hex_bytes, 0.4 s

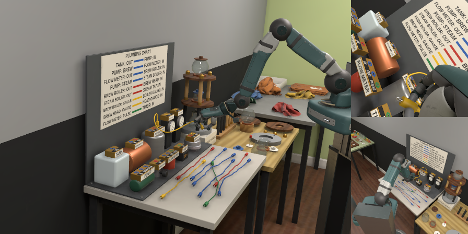R 155 595 1908, -35 91 23, -94 -33 -10, 0, tips 17 37 105, 18 58 108, 6 45 63. Base. Camera 777, 2 27 96, 100 -6 0

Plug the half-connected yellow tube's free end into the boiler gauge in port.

51081A6ED6CF3CA4E8FFF800800800800800800800800800800800800
